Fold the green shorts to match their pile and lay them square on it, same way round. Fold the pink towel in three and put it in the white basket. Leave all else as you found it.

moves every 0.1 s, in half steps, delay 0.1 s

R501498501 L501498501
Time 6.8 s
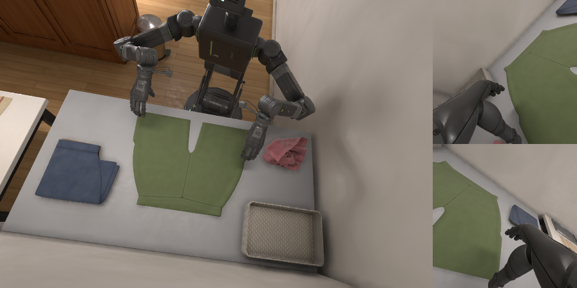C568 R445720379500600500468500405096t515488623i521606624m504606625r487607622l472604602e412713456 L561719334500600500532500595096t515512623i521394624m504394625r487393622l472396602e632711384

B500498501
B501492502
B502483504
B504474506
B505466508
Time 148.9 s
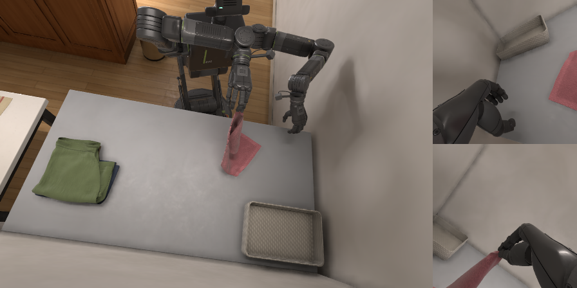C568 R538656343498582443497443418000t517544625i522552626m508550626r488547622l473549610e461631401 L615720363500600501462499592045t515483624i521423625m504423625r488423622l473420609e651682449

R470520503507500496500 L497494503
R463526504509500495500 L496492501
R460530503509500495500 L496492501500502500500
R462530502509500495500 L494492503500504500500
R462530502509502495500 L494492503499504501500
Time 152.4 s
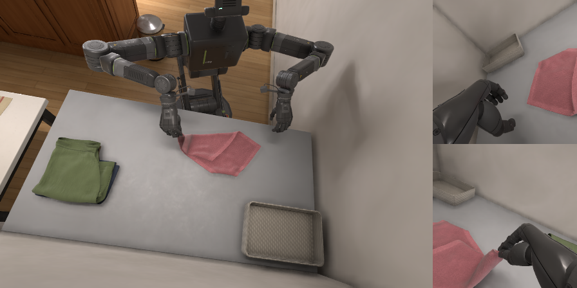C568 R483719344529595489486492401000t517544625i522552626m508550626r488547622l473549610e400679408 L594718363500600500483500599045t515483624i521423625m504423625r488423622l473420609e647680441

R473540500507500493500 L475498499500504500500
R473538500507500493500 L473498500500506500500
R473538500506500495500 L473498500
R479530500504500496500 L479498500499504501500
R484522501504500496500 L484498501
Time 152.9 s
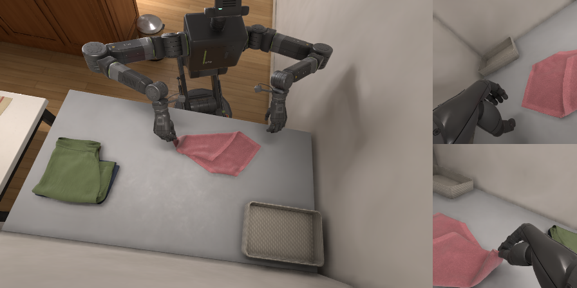C568 R477728344533594494486498401000t517544625i522552626m508550626r488547622l473549610e396686413 L588718362500600500486500599045t515483624i521423625m504423625r488423622l473420609e645679438

R493510501 L493498501
L499498501500500500500
hold
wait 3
R504496502 L504498502
hold
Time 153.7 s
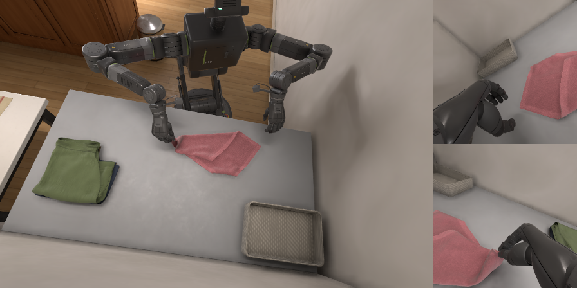C568 R475730344534594495486500401000t517544625i522552626m508550626r488547622l473549610e395688414 L586718362500600499487501599045t515483624i521423625m504423625r488423622l473420609e644679437

L503500503
hold
hold
hold
L488498495t500496500i500505500m500505500r500505500l500505500
L472498487t500491499m500502500
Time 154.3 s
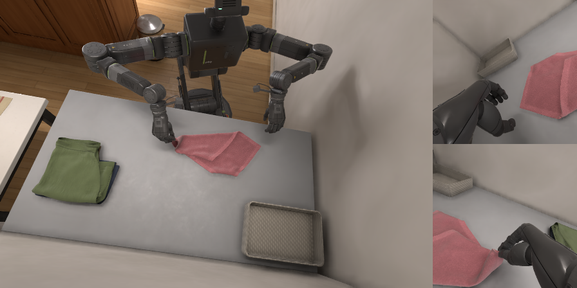C568 R475730344534594495486500401000t517544625i522552626m508550626r488547622l473549610e395687414 L586718362500600499487501599045t515483624i521423625m504423625r488423622l473420609e645680437

R501498501 L452500476503502500500t500498500i500501500r500502500l500502500
L441502470t500495500i500503500m500502500r500501500l500501500e458486449
L432504466503504500500t501486497i500509498m500506499
L434506468t500499500i500501500m500501500
L437510468503502500500t500506501m500499501
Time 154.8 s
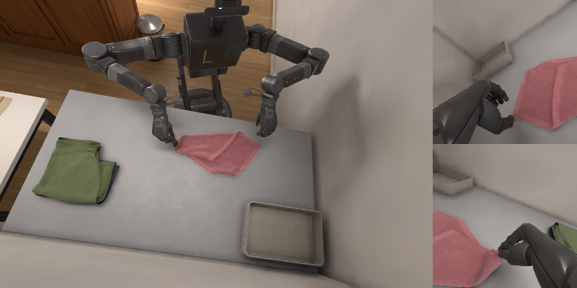C568 R475730344534594495486500401000t517544625i522552626m508550626r488547622l473549610e395687414 L573719354500600501489499599024t516470623i521433624m504429625r488427622l472425609e634677423

L439512468501502501500i500495501m500498501
L441514470501502501500
L442514471500502500500e450500462
L443514473501502499500
L445516474503504500500
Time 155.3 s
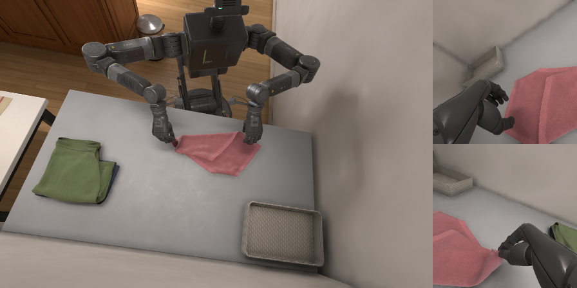C568 R475730344534594495486500401000t517544625i522552626m508550626r488547622l473549610e395687414 L558722346500600503491497599036t515479625i521428625m504427626r488427622l472425609e620678412

L446520476
L448522474
L449522476500502500500
L449522476501502501500
L450522477503502500500e449510479
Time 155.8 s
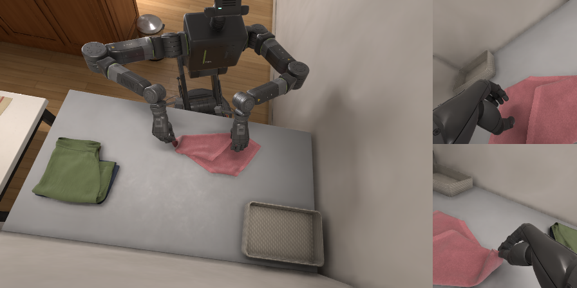C568 R475730344534594495486500401000t517544625i522552626m508550626r488547622l473549610e395687414 L545728339500600505492495600036t515479625i521428625m504427626r488427622l472425609e610680406

L452524479503502500500e447510480
L454526479e444512480
L454530479501502501500
L456536481501502501500
L459544481503502500500
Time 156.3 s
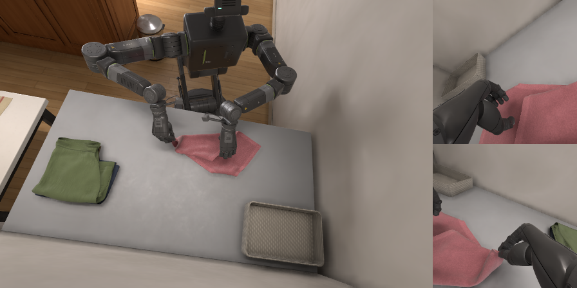C568 R475730344534594495486500401000t517544625i522552626m508550626r488547622l473549610e396687414 L533735333500600508494492600036t515479625i521428625m504427626r488427622l472425609e597684400

L460550482503502500500
L461550484503502500500
L471544488e459544493
L481532493501500501500e469538495
L490524498
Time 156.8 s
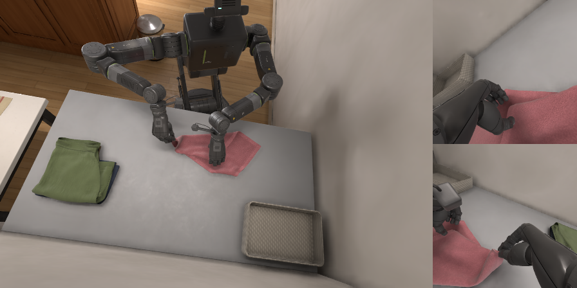C568 R475730344534594495486500401000t517544625i522552626m508550626r488547622l473549610e396687414 L522748328500599511496489599036t515479625i521428625m504427626r488427622l472425609e584695397

L497518503
L501520504
L503518506
L504518504
L504516504
